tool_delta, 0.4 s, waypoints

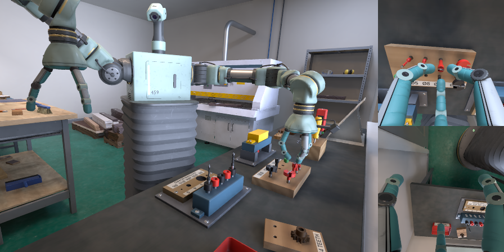R -308 73 532, 0 100 0, 90 0 44, 142, tips 0 -82 147, 71 41 147, -71 41 147. L 371 243 654, 0 100 0, -11 0 -99, 27, tips 0 22 146, 19 -11 147, -19 -11 147. Base. Camera 345, 1 22 98, 100 -3 0

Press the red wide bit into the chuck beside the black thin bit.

R500500500 L500500524501501499483t500491501i492505500m508505500 B500500500
